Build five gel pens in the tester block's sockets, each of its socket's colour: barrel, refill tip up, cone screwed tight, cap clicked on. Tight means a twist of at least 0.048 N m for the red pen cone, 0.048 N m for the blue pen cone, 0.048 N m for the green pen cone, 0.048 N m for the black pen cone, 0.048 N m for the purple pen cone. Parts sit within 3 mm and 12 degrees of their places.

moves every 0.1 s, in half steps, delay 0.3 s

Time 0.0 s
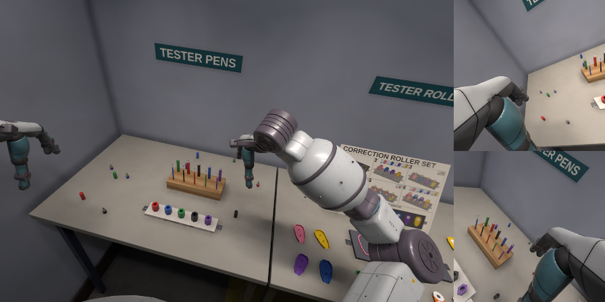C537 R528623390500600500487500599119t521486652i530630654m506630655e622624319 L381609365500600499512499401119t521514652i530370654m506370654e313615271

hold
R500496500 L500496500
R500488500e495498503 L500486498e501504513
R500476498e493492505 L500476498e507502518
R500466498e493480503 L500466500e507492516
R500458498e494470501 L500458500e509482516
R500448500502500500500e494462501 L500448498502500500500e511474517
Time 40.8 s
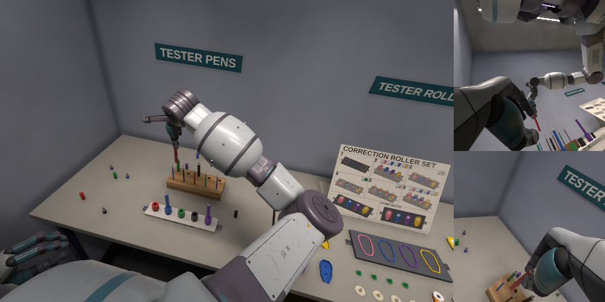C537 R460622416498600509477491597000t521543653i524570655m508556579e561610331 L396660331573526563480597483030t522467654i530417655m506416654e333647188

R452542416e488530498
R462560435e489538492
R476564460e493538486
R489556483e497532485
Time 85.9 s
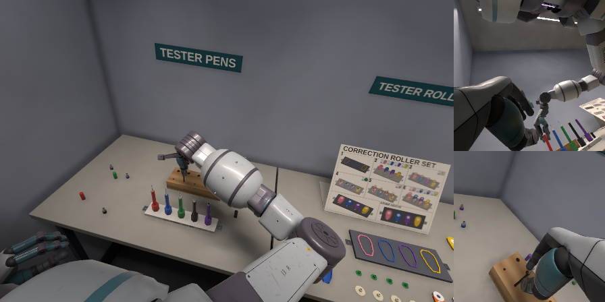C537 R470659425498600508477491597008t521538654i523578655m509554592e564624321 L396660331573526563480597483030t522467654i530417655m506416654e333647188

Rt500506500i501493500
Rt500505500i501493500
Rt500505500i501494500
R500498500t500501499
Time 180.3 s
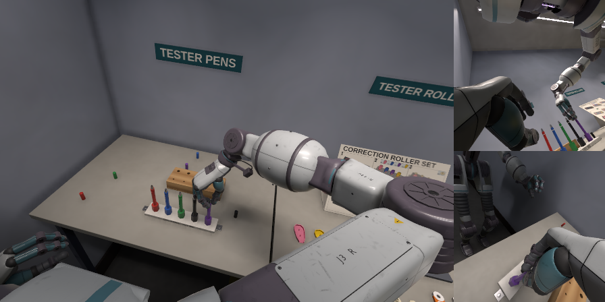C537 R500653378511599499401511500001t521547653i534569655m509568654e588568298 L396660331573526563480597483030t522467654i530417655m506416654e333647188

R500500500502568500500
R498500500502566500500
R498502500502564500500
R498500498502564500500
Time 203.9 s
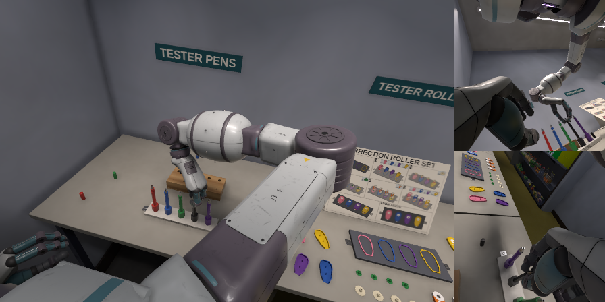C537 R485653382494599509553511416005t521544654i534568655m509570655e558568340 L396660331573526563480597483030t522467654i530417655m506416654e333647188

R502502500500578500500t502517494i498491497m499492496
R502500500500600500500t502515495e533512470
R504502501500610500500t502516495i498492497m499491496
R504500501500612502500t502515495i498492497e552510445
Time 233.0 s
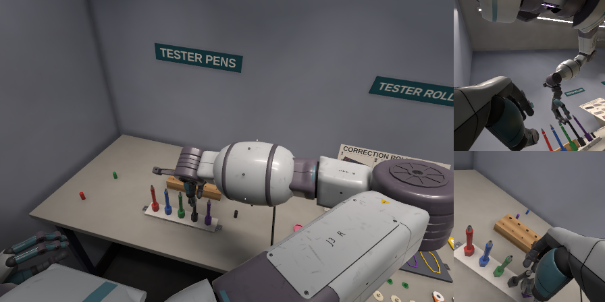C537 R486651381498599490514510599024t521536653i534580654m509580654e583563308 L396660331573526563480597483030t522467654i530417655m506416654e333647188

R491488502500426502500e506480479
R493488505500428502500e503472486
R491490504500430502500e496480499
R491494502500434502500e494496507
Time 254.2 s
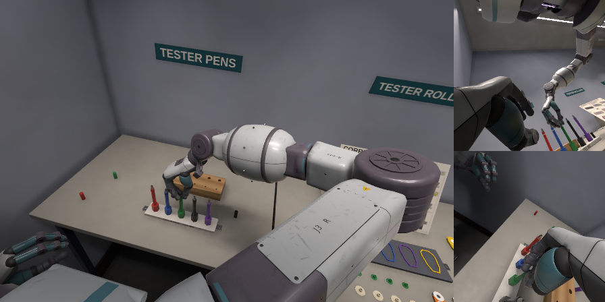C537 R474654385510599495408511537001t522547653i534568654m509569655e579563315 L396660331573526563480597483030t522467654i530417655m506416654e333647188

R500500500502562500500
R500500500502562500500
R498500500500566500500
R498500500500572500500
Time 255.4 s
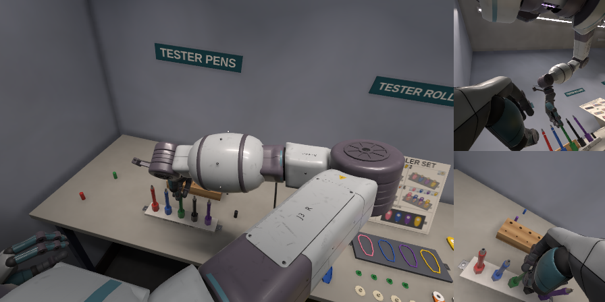C537 R473654384492599491552511585001t522547653i534568654m509569655e568568330 L396660331573526563480597483030t522467654i530417655m506416654e333647188

R498502498498526498500t500501500i500499500m500499500
Rt501500500i500501500m500501500
Rt500500499
Rt500500499i500501500m500501500
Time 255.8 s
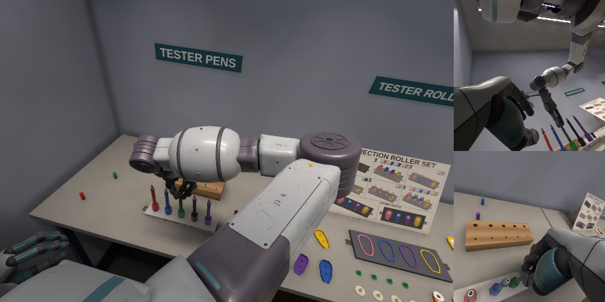C537 R472654385490599495583511554002t522546653i534568654m509569654e560571339 L396660331573526563480597483030t522467654i530417655m506416654e333647188

Ri500501500m500501500
Rt500497500i500504500m500504500
Rt500492500i500510499m500510499
Ri500511499m500511499
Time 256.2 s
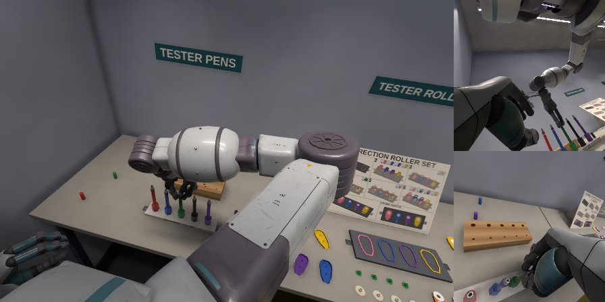C537 R472654384491599494583511554006t522545652i534570655m509571655e560571339 L396660331573526563480597483030t522467654i530417655m506416654e333647188

Rt500495501i499508500m500507500
Ri500502501m500501501
Ri500498501m500498501
R500498500500498500500
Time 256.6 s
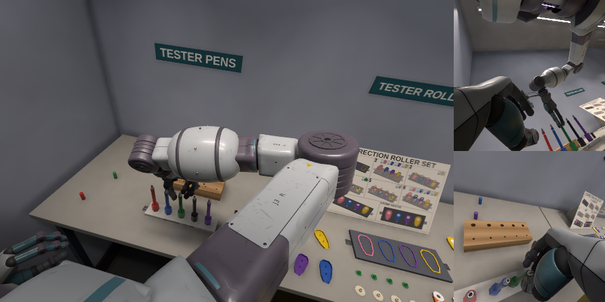C537 R472654384491599494583511554024t522537653i534581654m509582654e560571339 L396660331573526563480597483030t522467654i530417655m506416654e333647188

R500498500500480500500
R500496500500456500500e526482475
R502496498500424500500
R502494498500400500500e566478428
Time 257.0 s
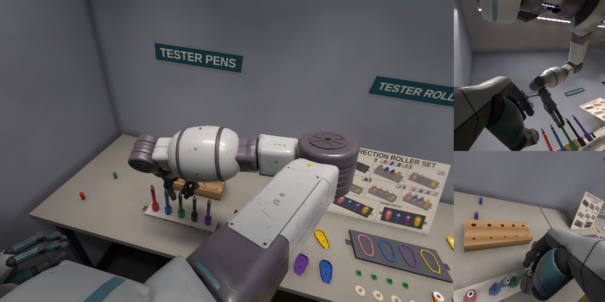C537 R472654385491599494580511560023t522537653i534579655m509580655e561571338 L396660331573526563480597483030t522467654i530417655m506416654e333647188

R504492499500396502500
R504492499500400502500e561486421
R502494500502406502500e552486429
R502496500501414504500
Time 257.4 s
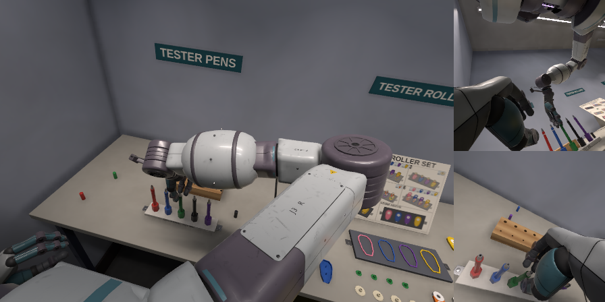C537 R473652384498599489526511596022t522537653i534579655m509580655e572566326 L396659331573526563480597483030t522467654i530417655m506416654e333647188

R502496500499420504500
R502498500500428502500e511476476
R502498502500436502500e502466488
R502498502500438502500
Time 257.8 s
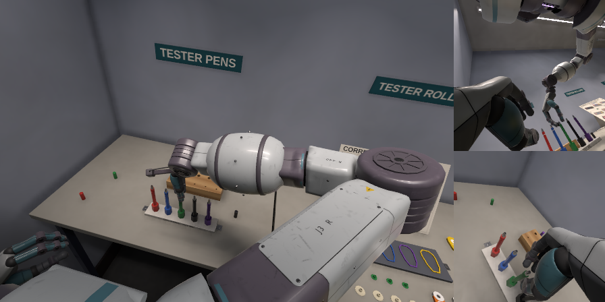C537 R473651384505599490461511591022t522537653i534579655m509580655e580564314 L396660331573526563480597483030t522467654i530417655m506416654e333647188

R502498500500438502500
R502500500498440502500e497496505
R500500502498440502500e491494514
R500500502498440502500
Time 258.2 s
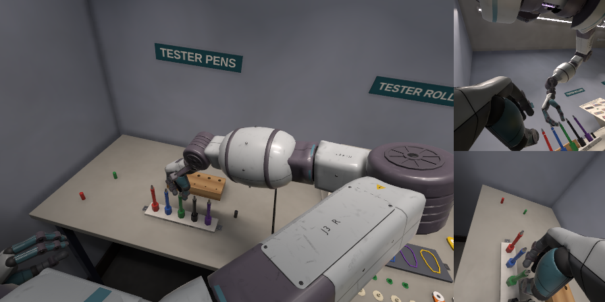C537 R474651384509599494423511563022t522537653i534579655m509580655e580559313 L396660331573526563480597483030t522467654i530417655m506416654e333647188

R500502502498436502500
R500502500498428500500e485536532
R500502500498424500500
R498502502498414500500e464530554
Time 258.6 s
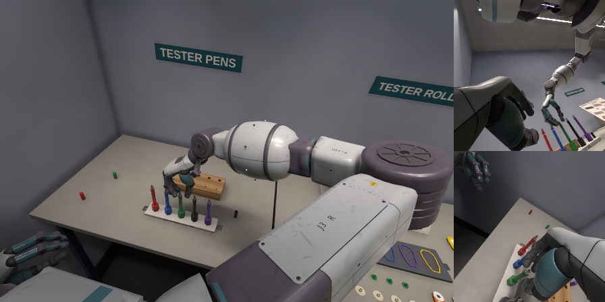C537 R474651385510599498403510521022t522537653i534579655m509580655e578562316 L396660331573526563480597483030t522467654i530417655m506416654e333647188

R500502502498402500500
R498504502498394500500e445518568
R498506502498390498500
R498504502499388496500e432502572
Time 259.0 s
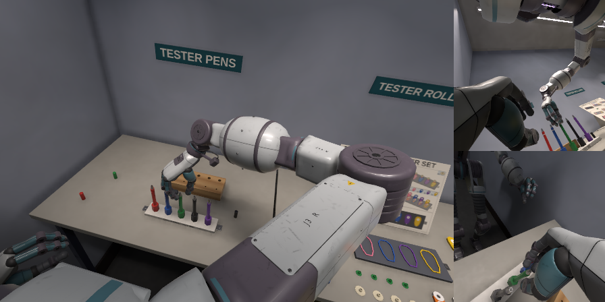C537 R474651385509599505410510457022t522537653i534579655m509580655e572569326 L396659331573526563480597483030t522467654i530417655m506416654e333647188

R498508500499388496500e434496564
R498504502499388496500e435490558
R498506502501386496500e441490549
R498508500499398496500t500504500i500496500m500496500e451490537
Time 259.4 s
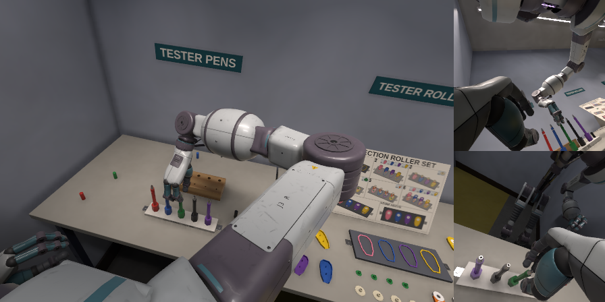C537 R473652386501599510472510405022t522537653i534579655m509580655e559571340 L396660331573526563480597483030t522467654i530417655m506416654e333647188

R500502500501420496500t500506500i500495500m500494500e466486524
R500502500501448496500i500494500m500494500
R500504498501476496500t499505500i500494500m500494500
Rt499505500i500494500m500494500
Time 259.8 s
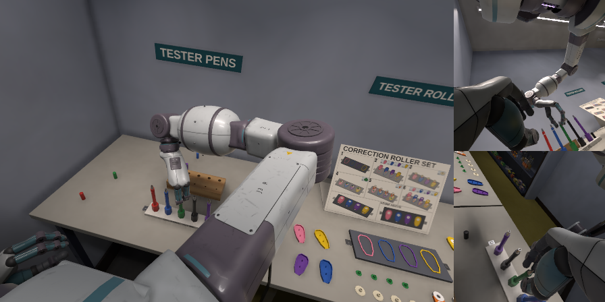C537 R473653386494599509544511411016t522540654i534576655m509576655e549568347 L396659331573526563480597483030t522467654i530417655m506416654e333647188

Rt500505500i500494500m500494500
Rt500501499i500494499m500499499
R502500500500512500500t501507498i499497499m500497498
R502502500500534500500t501513496i498496498m500494497e509504494
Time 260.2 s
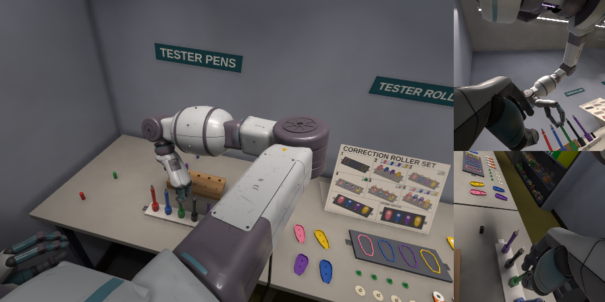C537 R473654385494599509553510416005t521544654i534569655m509570656e548568349 L396660331573526563480597483030t522467654i530417655m506416654e333647188

R502502500500560500500t501514496m500494497
R502500500500588500500m499493497e532514476
R502502500500606502500t502513495i499494497e547512463
R502502500500612502500t502514495i499493497m499492496
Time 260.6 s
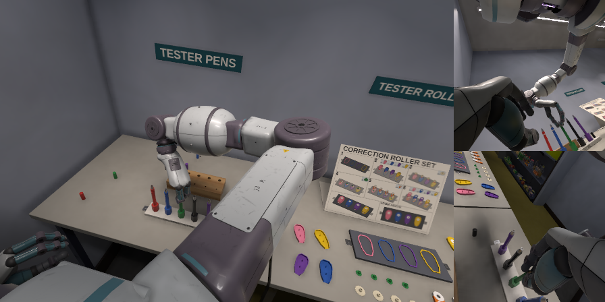C537 R473654385497599510531510405002t521546653i534568655m509570655e550569347 L396660331573526563480597483030t522467654i530417655m506416654e333647188

R504502501500614502500t502514495e562510446
R504500501502614502500m500492496
R504500499502612502500e568496428
R502500498502610502500
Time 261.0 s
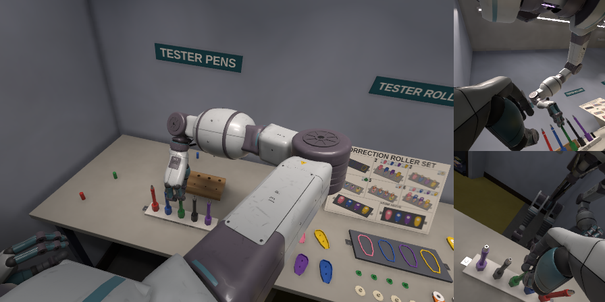C537 R473654386506599509452510413001t522547653i534568654m508569654e561572338 L396660331573526563480597483030t522467654i530417655m506416654e333647188

R502500500502604502500e553480433
R502500498502594502500
R500500500502584502500e535468448
R500500500502576502500
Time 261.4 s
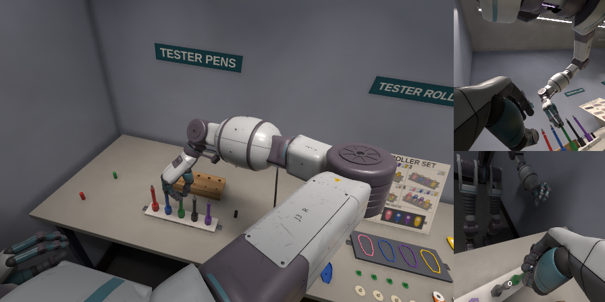C537 R474654385511599502404511476001t522547653i534568654m509569654e573569324 L396660331573526563480597483030t522467654i530417655m506416654e333647188

R500498500504568503500e517462467
R500498498504564501500
R500500498502560500500
R498500500502560500500e509494486
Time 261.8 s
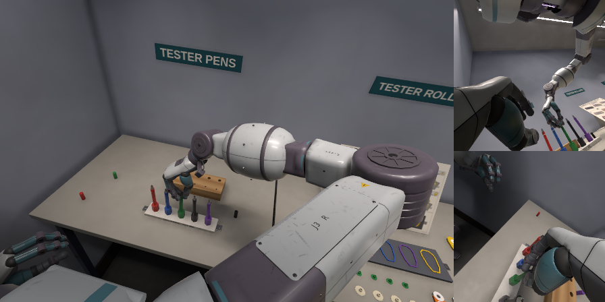C537 R474654385510599495407511534001t522548652i534568654m509569654e578561316 L396660331573526563480597483030t522467654i530417655m506416654e333647188

R500500500502560500500
R500498500502558500500
R500498500502560500500
R498500500500568500500e493514515
